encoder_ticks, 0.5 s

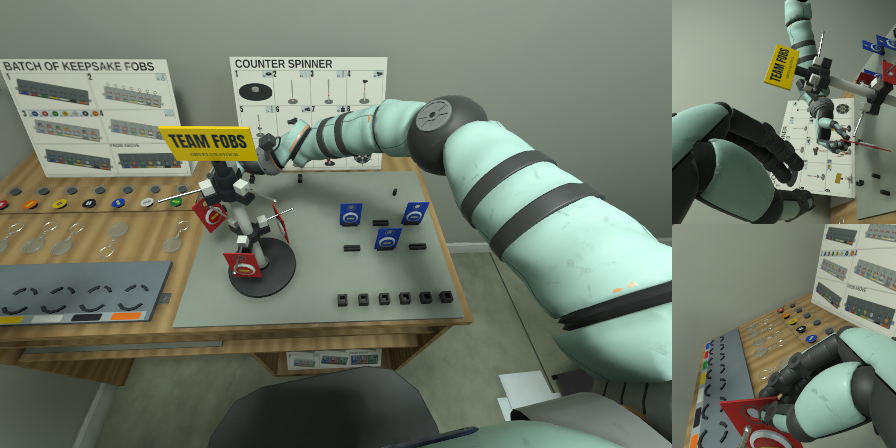R joints 99 17 -115 53 19 52 130, 508 157 173, -64 66 -41, 73 69 -3, 0, tips 13 34 104, 20 44 105, 5 44 105. L joints -4 57 51 127 141 -94 -19, 332 365 311, 56 -20 -80, -30 85 -43, 14, tips 12 -26 105, 20 -53 106, 6 -53 105. Torso joints 289. Base. Head -10 48. Camera 110 -12 550, 60 -12 -79, -18 -98 2
3169,2240,741,2651,2262,2640,3527,0,13,34,104,20,44,105,5,44,105,2004,2695,2631,3494,3647,979,1827,14,12,-26,105,20,-53,106,6,-53,105,289,0,0,2048,1930,2594

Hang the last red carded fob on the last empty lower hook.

3143,2334,775,2811,2321,2570,3422,0,13,45,100,19,38,103,4,39,102,2004,2694,2630,3494,3646,979,1826,15,12,-25,105,20,-53,106,6,-53,105,290,0,0,2048,1930,2594
